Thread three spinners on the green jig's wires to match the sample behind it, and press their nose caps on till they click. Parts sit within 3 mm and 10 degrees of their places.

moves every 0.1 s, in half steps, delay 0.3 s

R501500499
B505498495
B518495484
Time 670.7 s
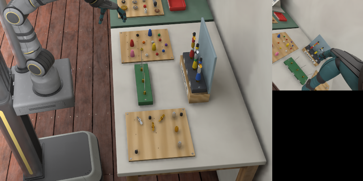C548 R471722555500600500598500518081t513490603i518589604m503590605e375708553

B532490472
B540487466
B537488468
B524492478
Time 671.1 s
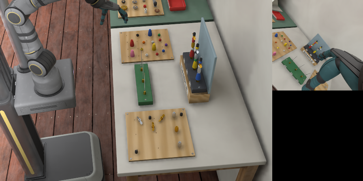C548 R472722552501600500599499516081t513490603i518589604m503590605e378708553

hold
hold
hold
hold
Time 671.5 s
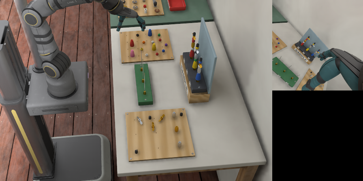C548 R491723541500600500600500508081t513490603i518589604m503590605e393708550

hold
hold
hold
R501504499
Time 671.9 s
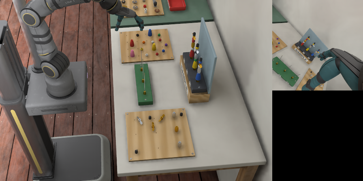C548 R489722541500600500600500508081t513490603i518589604m503590605e393708550

R501516499e500516500
R501532499e500534500
R501544499e501548499
R501544499e501548499
R501532499e500534500
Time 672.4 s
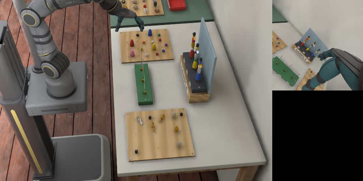C548 R489724541500600500600500508081t513490603i518589604m503590605e393708550

hold
hold
hold
hold
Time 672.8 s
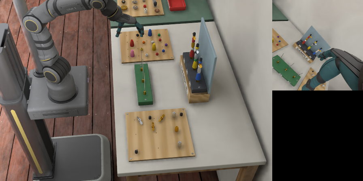C548 R489731541500600500600500508081t513490603i518589604m503590605e393716550

hold
Ri501500500
Rm501500500
Ri502500500m502500500
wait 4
R504502501i500499500
R509510514t500506501i500491501m500494500
R513522532500496500500t500511501i500486501m500488500
R522540561500492500500t500512501i500486501m500488500
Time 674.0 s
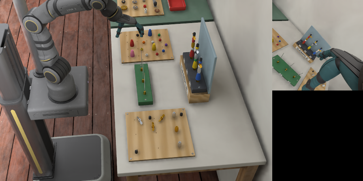C548 R489731541500600500600500508081t513490603i520589604m505590605e393717550

R529556584500486500500t500512500i500488500m500488500
R535568601500480500500t500511500i500491500m500488500
R535576610500474500500t500505500i500497500m500493500
R531580611500472500500t500505500i500497500m500495500
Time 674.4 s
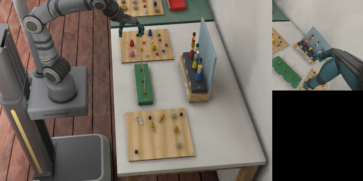C548 R490734546500600500600500509066t513499605i520576606m505579605e393717550

R527584610501472501500t500500499i500499500m500499500
R520586609503476500500t500507499i500496499m500497499
R514590606501480499500t500501500i500499500m500498500
R507592605501486499500t500505500i500498500m500497500
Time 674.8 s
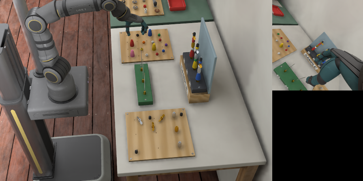C548 R496746563500600499597500523048t513508605i520568606m505569605e395716549

R503594603t500500501i500501500m500499500
R496594602500498500500
R491596601500504500500t500499500m500501500
R486598598500510500500
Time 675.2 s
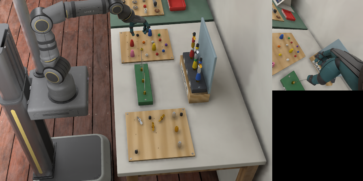C548 R498761582500600500594500534042t513512604i520566605m505567605e400716548

R480598598501512499500
R476598596503514500500
R473596597503514500500
R471596592
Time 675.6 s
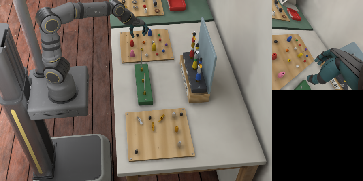C548 R497778599500600499594501533042t513512604i520566605m505567605e408716548

R471592589501508499500
R475578571
R481558554
R489532528501500499500
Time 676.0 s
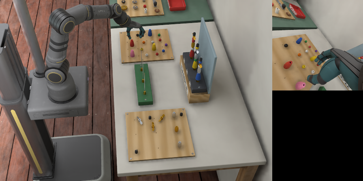C548 R492794615499600500597501526042t513512604i520567605m505567605e422719549

hold
hold
hold
hold
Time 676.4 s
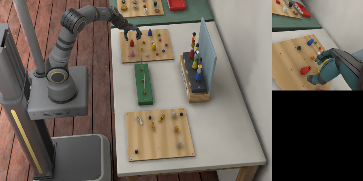C548 R489806626500600500597501524042t513512604i520567605m505567605e431723555

hold
R503498497
hold
R503498497
R501498496
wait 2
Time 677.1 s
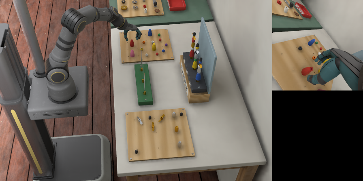C548 R489806626500600500597500525042t513512604i520567605m505567605e431723555

hold
R501518501t500503500i500497500m500497500
R501536504t500505500i500495500m500495500
R500548506t500505500
R500546503t500504500i500495500m500495500e526516511
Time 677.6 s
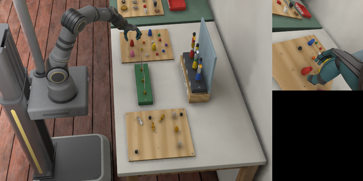C548 R489806626500600500597500525042t513512604i520567605m505567605e431723555

R500532500t500504500i500496500m500495500
Rt500504500i500496500m500495500
Rt500504500i500496500m500495500
Rt500504500i500496500m500495500
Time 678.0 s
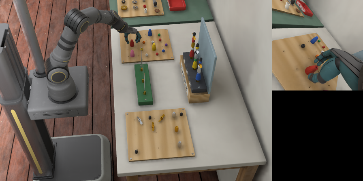C548 R489812627500600500597500525034t513516604i520562605m505562605e434725557

Rt500504500i500496500m500495500
Rt500504500i500496500m500495500
Rt500504500i500495500m500495500
Rt499500500i500495500m500495500
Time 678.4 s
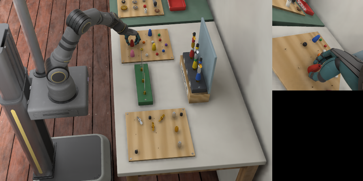C548 R489815627500600500597500525023t513521604i520556605m505555605e435726558

Rt500502500i500499500m500499500
Rt500505499m500500499
Rt500507499i500499500m500498499
Ri500498499
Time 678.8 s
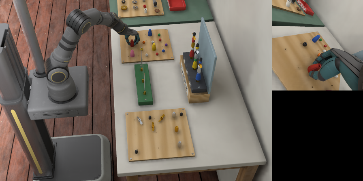C548 R489815627500600500597500525016t513523605i520552606m505551606e435726557

R501490499
R501472499
R504444490500502500500
R505412474500506500500
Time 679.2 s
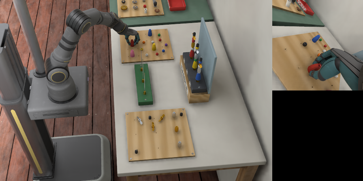C548 R489815627500600500597500525015t513524605i520553606m505551606e435726557

R511392455500508500500
R515386436500508500500
R519390421500508500500
R522396409500510500500
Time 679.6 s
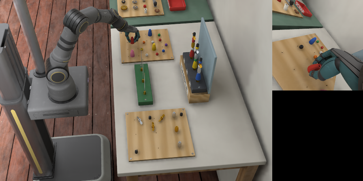C548 R489807625500600500597500523015t513524605i520553605m505551606e432723555

R521402401500510500500
R524408395499510501500
R524416389499508501500
R527426384500508500500
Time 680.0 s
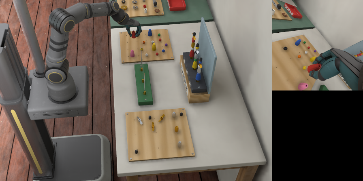C548 R492788614500600500598500519015t513524605i520553605m505551606e418717549

R528442379500508500500
R528460374500510500500
R527478384
R521492406500506500500
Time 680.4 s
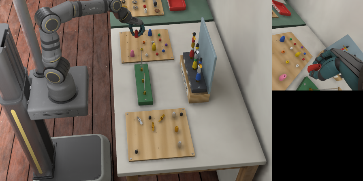C548 R496774595500600500599500513015t513524605i520553605m505551606e404716549

R516500438
hold
R504502487499502501500
hold
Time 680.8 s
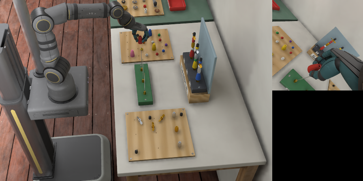C548 R501769576500600501600500509015t513524605i520553605m505551606e400716548

hold
hold
Rt501505499
hold
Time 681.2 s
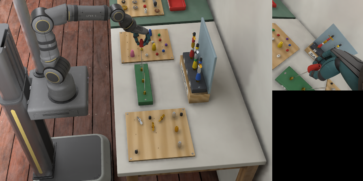C548 R502769572500600500600500507015t513524605i520553605m505551606e400716548

hold
R500500500
hold
hold
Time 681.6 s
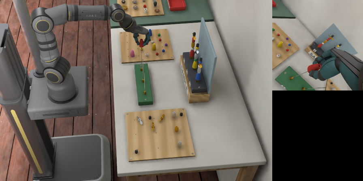C548 R501769572500600500600500507015t514524605i520553605m505551606e400716548

R500508497
R501518496
R500530494
R501540496501500499500
R500552497508500500500
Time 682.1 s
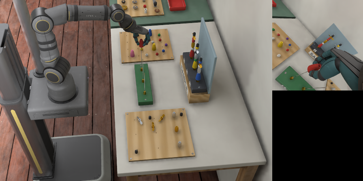C548 R501770572500600500600500507015t514524605i520553605m505550606e400716548

R503560497520500500500
R501562496533500504500
R501562493541500504500
R501562493544500504500
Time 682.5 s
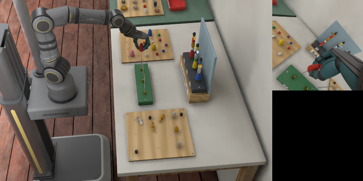C548 R501775572500600501600500507015t514524605i520553605m505550606e400716548

R503564491541500501500
R503578494530500501500
R503590497
R501588499
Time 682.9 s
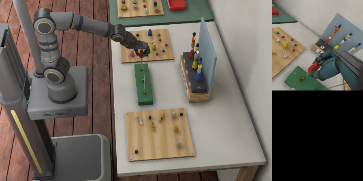C548 R501787572497597525600501508015t514524605i520552605m505550606e403715546

R501572499500502500500
R501546499
hold
hold
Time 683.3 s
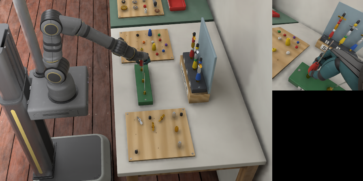C548 R501801572497594534600500508015t514524605i520552605m505550605e411716544

hold
hold
Rt500503499i500499500m500499500
R500502500t499500500i500500501m500500501
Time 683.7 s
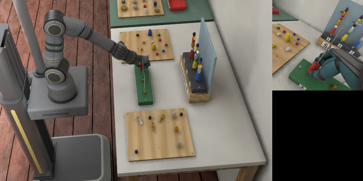C548 R501806572498594534600500507015t514524605i520552605m505550605e414716544

Rt500499500i500501500m500501500
Rt500498500i500502500m500502500
Rt500498500i500503499m500503499
R503494500t500497500i500503500m500503500
R503478500t500493500i500508500m500510500
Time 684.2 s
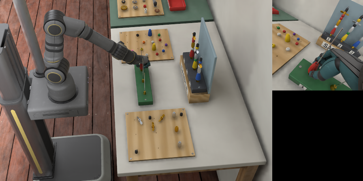C548 R501806572498594534600500507017t514523605i521553606m505551606e414716544

R503454500i500508500m500511500
R501418499t499495500
R501390501
R510382518496504501500t499500499m500501500
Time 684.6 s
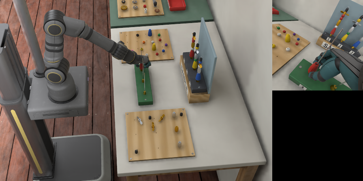C548 R501806572497594534600500507022t514520605i520556605m505554605e413716544

R522394541492510503500
R538436576486516503500
R551480603483520503500
R555516621482524502500
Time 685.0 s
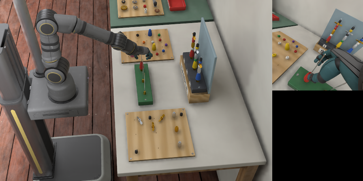C548 R502789573498594534600500507036t513515605i521563605m505564605e405715544

R555534629483524500500
R547546632483526500500
R538554632482526499500
R528564628480526500500
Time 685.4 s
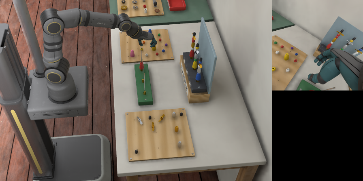C548 R507782585498597526600503499036t513515604i521563605m505564605e413716546

R520570626480526500500
R511582617480526500500e579588602
R507588607480524500500
R502580581483520500500
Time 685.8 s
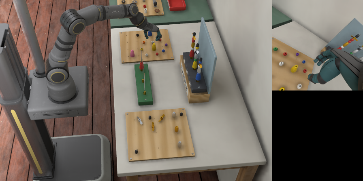C548 R515790607499599516599503484036t513515604i521563605m505564605e432723555

R501564551489514500500
R499538524
R500518508499504499500
hold
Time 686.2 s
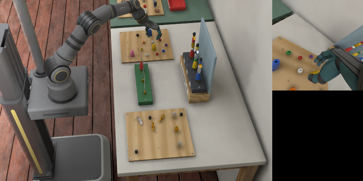C548 R517803626500600504595501469036t513515604i521563605m505564605e444739572

R500500500
hold
hold
hold
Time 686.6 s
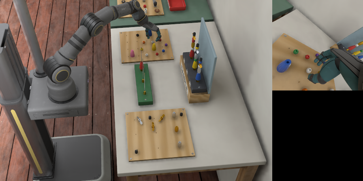C548 R517810631500600500593500464036t513515604i521563605m505564605e446744577

hold
R501496496
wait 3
R500512500t500502500i499498500m500497500
R499526501t500505500i499495500m500495500
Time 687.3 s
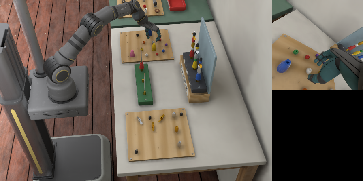C548 R517810631501600500593499464036t513515604i521563605m505564605e446744576

R499534501m500495500
R499532499t500504500i500496500m500495500
R500522497t500503500i500496500m500495500
Rt500503500i500496500m500495500
